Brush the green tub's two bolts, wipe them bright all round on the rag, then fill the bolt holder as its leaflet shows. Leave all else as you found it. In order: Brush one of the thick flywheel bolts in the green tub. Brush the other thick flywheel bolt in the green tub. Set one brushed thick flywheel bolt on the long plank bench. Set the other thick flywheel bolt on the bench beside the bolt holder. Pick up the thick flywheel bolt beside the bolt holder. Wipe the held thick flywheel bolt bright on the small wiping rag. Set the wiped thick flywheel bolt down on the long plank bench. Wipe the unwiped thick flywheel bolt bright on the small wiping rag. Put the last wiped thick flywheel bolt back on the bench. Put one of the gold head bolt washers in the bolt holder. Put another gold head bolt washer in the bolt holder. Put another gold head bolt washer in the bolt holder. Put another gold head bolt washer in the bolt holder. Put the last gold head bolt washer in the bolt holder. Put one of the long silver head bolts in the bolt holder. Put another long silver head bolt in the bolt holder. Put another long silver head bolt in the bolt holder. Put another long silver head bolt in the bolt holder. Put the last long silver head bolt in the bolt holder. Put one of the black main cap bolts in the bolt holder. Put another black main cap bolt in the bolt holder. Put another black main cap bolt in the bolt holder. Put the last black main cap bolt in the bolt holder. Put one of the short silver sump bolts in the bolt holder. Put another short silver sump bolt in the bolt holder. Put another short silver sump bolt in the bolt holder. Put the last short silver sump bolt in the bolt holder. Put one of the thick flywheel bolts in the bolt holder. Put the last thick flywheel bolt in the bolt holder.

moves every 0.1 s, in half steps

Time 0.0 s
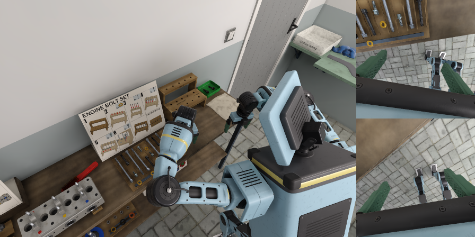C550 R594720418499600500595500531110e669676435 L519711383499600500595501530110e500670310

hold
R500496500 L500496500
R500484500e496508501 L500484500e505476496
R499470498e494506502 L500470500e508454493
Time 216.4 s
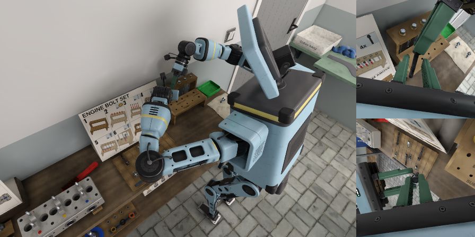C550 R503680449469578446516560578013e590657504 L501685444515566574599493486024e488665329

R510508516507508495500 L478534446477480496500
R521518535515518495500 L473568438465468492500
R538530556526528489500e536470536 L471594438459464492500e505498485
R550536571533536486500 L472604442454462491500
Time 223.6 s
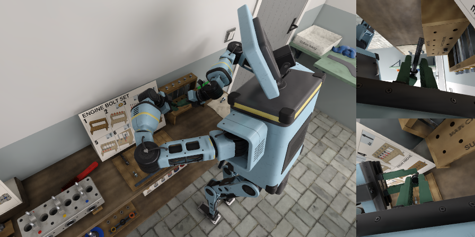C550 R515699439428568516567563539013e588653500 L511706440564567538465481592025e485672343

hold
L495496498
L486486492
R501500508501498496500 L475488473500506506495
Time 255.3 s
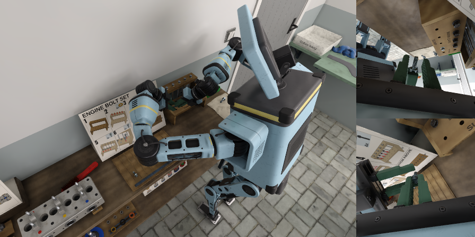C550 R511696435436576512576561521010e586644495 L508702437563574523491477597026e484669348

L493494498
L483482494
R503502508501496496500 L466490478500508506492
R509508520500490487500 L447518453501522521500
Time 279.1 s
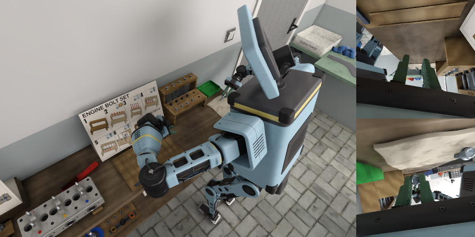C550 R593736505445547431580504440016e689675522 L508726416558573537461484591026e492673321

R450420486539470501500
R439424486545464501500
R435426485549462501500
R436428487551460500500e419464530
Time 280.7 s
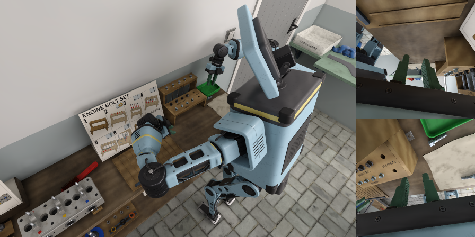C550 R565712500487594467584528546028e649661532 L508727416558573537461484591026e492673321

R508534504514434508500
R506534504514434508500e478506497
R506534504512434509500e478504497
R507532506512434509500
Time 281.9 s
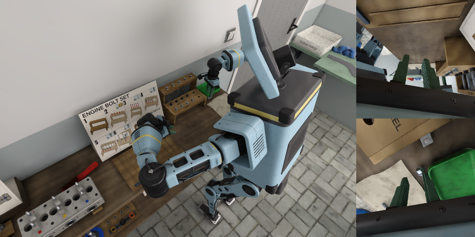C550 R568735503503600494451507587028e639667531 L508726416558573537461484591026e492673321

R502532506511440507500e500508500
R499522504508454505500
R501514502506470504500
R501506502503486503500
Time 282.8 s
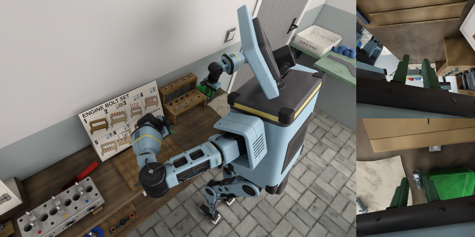C550 R568740504500600500425500566028e639669530 L508726416558573537461484591026e492673321

R492528495499492498500
R497528497
R499532498
R502540499
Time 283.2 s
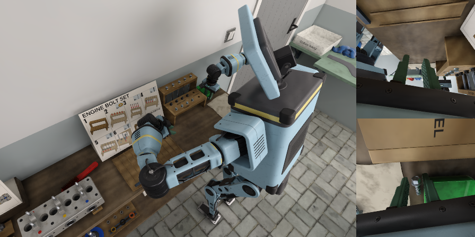C550 R566743503499600501423499564027e637671530 L509726415558573537461484591026e492673321

R505540502
R510540505497500497472
hold
hold
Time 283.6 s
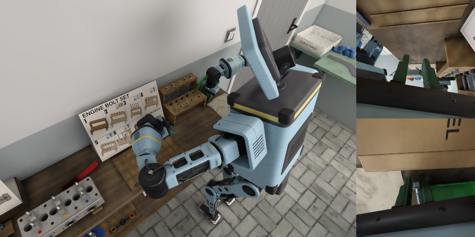C550 R566748503500600500423500563006e637674529 L508727416558573537461485591026e492673321

hold
hold
hold
hold
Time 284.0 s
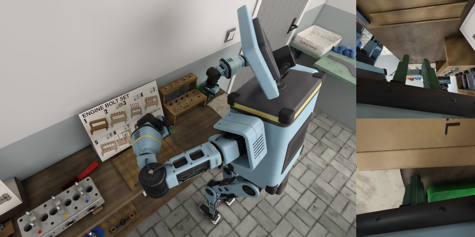C550 R566748503500600500423500563000e637674529 L508726415558573537461484591026e492673321

hold
hold
hold
R500500500
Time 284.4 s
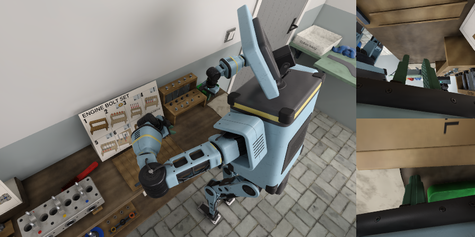C550 R566748503500600500423500564000e637674529 L508726416558573537461484591026e492673321

R500498500500500500519
R500488500
R501476502
R512468510503504501500
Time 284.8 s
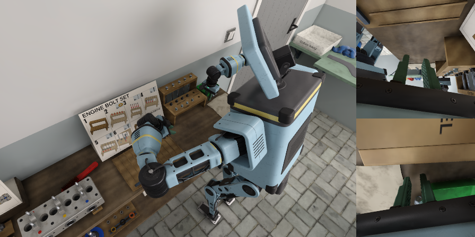C550 R566745503500600500423500564019e637672530 L508726416558573537461484591026e492673321

R525470521506508504500
R537482531510510509500e555480510
R545494537510512511500
R548500538510514511500
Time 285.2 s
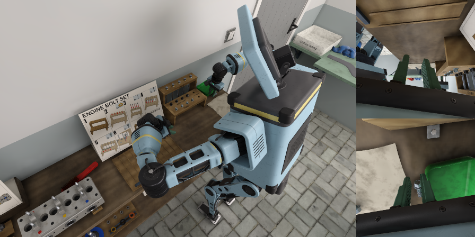C550 R574740510494600507428491569019e648669531 L508726416558573537461484591026e492673321

R546502539510514511500
R537500531510510509500
R527500522507508506500
R514500510
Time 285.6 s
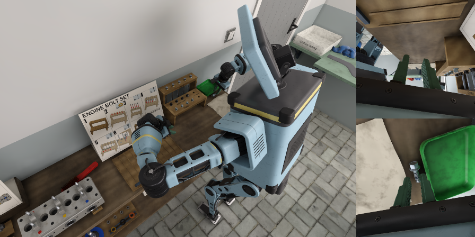C550 R582740516488598514435481574019e661668531 L508726416558573537461484591026e492673321

R503500503
hold
hold
R496514499500498500500
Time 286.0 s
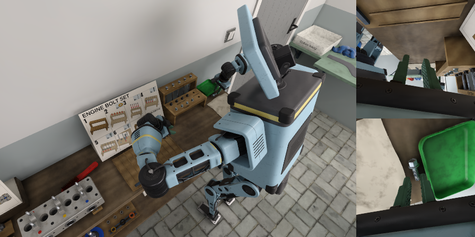C550 R582740517488598514435481574019e661668531 L508727416558573537461484591026e492673321

R492526501
R492530501500498500500
R492528503
R497526503
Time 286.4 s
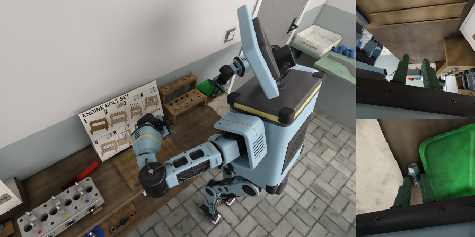C550 R581746517488598514434481573019e659671531 L508727416558573537461484591026e492673321

R497522503
R498512501
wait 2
R500504500500500500481
R500502500
hold
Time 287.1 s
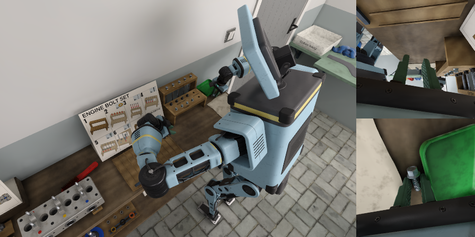C550 R580749518487598514434481573019e658672531 L508727416558573537461484591026e492673321

hold
hold
hold
hold
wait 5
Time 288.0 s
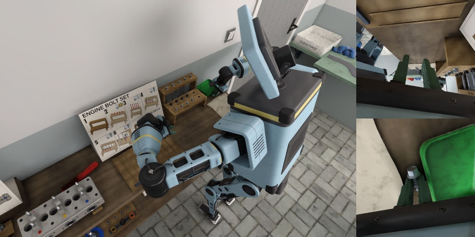C550 R580749518487598514434481573010e658673531 L508726416558573537461484591026e492673321

R501486497 L509494512503504503504
R504468494 L520486527508508510500
R502446489497500503500e516470503 L539474548513514519500
R499428481490498508500 L551464564518520525500
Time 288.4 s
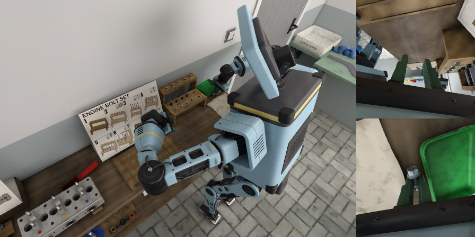C550 R581742516486598513435481573010e660669531 L513723422554575538468476592030e491674324

R490414466476498522500 L560456576521524528500
R478410453461496533500 L564456581524526530500
R470404447455496540500 L565454585524526530500
R469402445455496540500 L564452583524526530500e479496599
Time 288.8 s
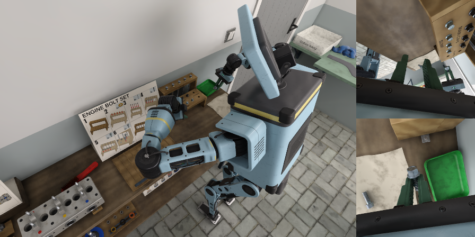C550 R577722507466593489436485576010e671664530 L526714439545579541494457590030e486675341

R470404447455496540500 L564452583524526532500e483488606
R472410453458496537500 L564454583524526532500e492486612
R479430465468498529500 L565452585524526530500e501482614
R487456477479498518500 L565452585524526530500e510476614
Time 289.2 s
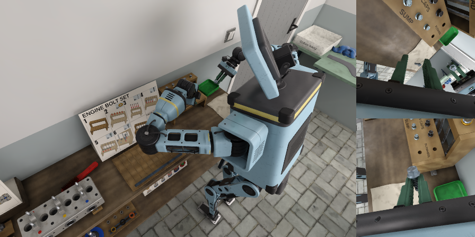C550 R572704497445575463437492577010e679664528 L541703458535581548523443579030e484672366

R494480489491498510500 L564452583524526532500
R497494499497500503500 L563452584524524532500
R500500500 L563452585524524530500
L564456583523526528500
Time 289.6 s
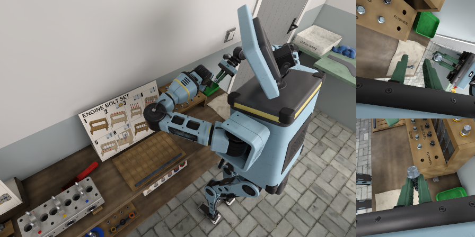C550 R571701495442571459437492577010e680664528 L555692477526579556551440561030e490665391

L559478574519520523500e540472581
L550500561515514518500
L534518541
L518526521503502501500
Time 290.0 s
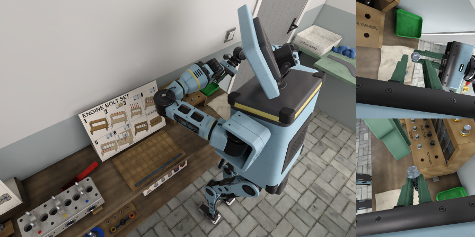C550 R571701495442571460437492577010e680664528 L566691491522576561566442548030e498662405

L507518508
hold
hold
hold
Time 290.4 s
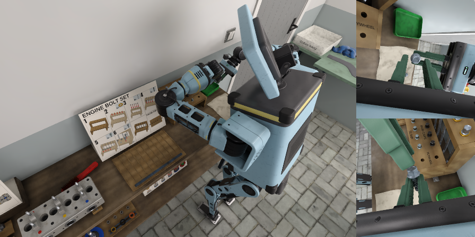C550 R571701495442571460437492577010e680664528 L567693492522575562566442548030e498664406

L506510504
L512516509
L512518510
L510516509
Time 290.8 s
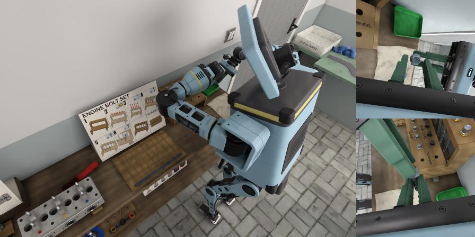C550 R571701495442571460437492577010e680664528 L569696494522575562566442548030e500665408

L506510504
hold
hold
L500500500500500500470
hold
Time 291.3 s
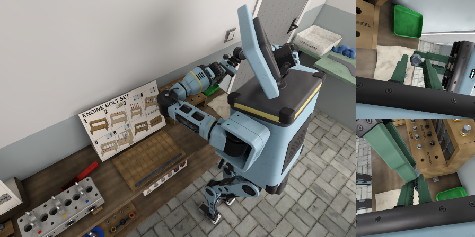C550 R571701495442571460437492577010e680664528 L569697494522575562566442548026e500666409

hold
hold
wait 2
R500500500500500500515
hold
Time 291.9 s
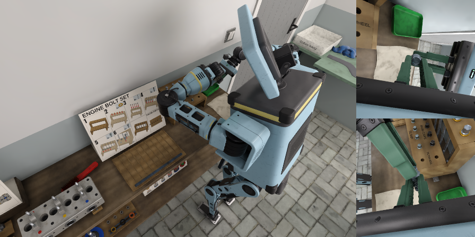C550 R571701495442571460437492577011e680664528 L569697494522575562566442548018e500666409

hold
hold
R506494504 L500500500
R514482510
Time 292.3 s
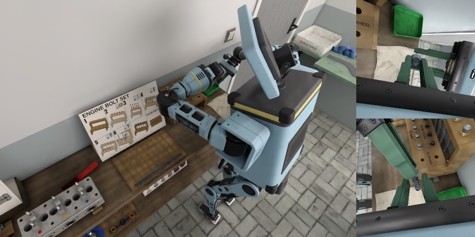C550 R571701496442571460437492577025e680664528 L569697494522576562566442548018e500666409

R528484511491508493508 L494502500499500503500
R538496512478520480500 L484506502494500507500
R541512506467530469500 L463514505485498516500
R537526501464536464500 L443522508473496525500
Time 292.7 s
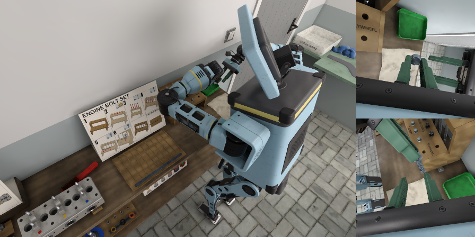C550 R579700498446572457449512585033e686662525 L565699494517580557569449551018e501664409

R535534496461538463500 L427528510467496531500
R535536496459538464500 L416530509464496536500e523456528
R535534496461538463500e516498492 L415530508462496537500e529460532
R535532496460538461500 L418528509464496535500e534472534
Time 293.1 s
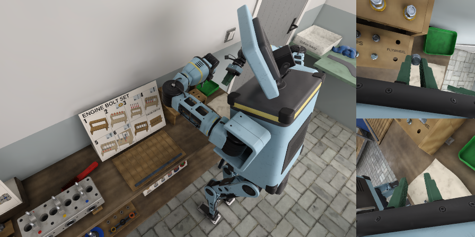C550 R587708497453572450483548586033e690663524 L548705496493594534576483563018e506656415

R533530497461538463500 L438526506474498527500e529486528
R532534495461538463500 L467526503487498516500
R532534495459538464500 L487520500
R532532495459536464500
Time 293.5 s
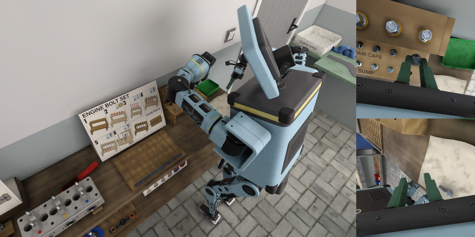C550 R594715496456568441523572566033e694664522 L539711497480596521576501565018e510655419

R533532497460536461500 L500500500500500500500
R532532495460538461500
R530532495461538463500
R531532497461538463500
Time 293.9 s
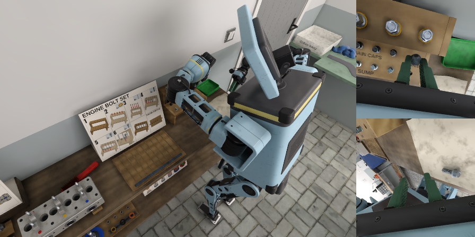C550 R601722495457561433559575530033e697665519 L539711497480596521576502565018e510655419

R531530497461538463500
R531530497461538463500
R531532497461538463500
R531532497461538463500
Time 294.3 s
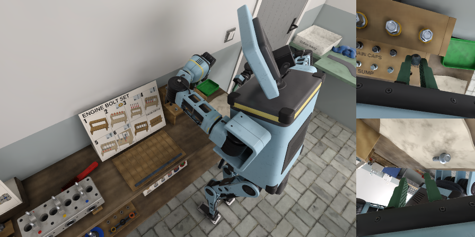C550 R607729494453553429581557489033e701666517 L539711497480596521576501565018e510655419

R529532498461538463500
R529532498461536463500
R529532498461536463500
R527530499464536464500
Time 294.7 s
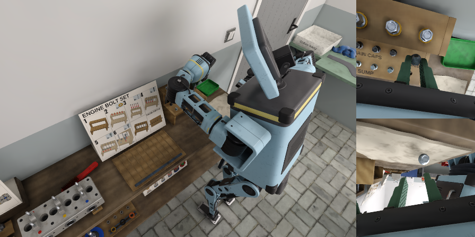C550 R614736494447545428584524452033e704666515 L539711497480596521576501565018e510655419

R523524500470530470500
R517516500478522480500 L500500500
R509510501488512490500
hold
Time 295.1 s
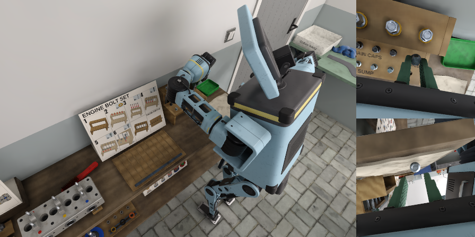C550 R618740494442542431577500436033e705666514 L539711497480596521576501565018e510655419

hold
R499500498500500500500
hold
R499504496 L503506497
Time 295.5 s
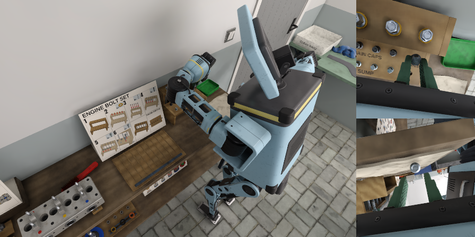C550 R618740494441542431576500436033e705666514 L539711497480596521576501565018e510655419

R495512491 L508516493
R491520486 L506522493
R489524483502502499500 L499522498
R490522484 L494520502
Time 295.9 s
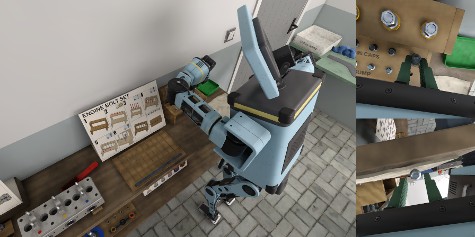C550 R616744491441542431576500435033e704668515 L539716496480596521576502565018e510657419

R489516487 L493516505
R493510492 L495512504
L499510503
R499500498 L502508499
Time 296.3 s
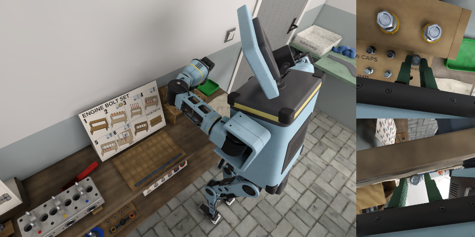C550 R614746489441542431576500435033e702670516 L539718497480596521576502565017e510659419

hold
hold
hold
R500500500500500500466 L500516500
L500534500
